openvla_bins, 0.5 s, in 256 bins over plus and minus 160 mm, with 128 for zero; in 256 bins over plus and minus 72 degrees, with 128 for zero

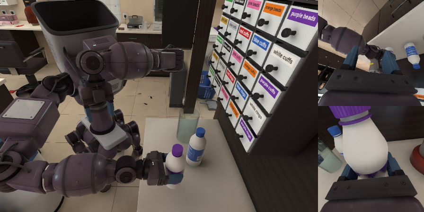R 60 218 575, 97 5 22, 14 61 -78, 67. L -200 28 558, 5 93 36, 84 -24 49, 62. Camera 663, 3 -79 -61

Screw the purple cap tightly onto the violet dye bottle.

219 142 128 128 135 133 146 128 128 128 128 128 128 167
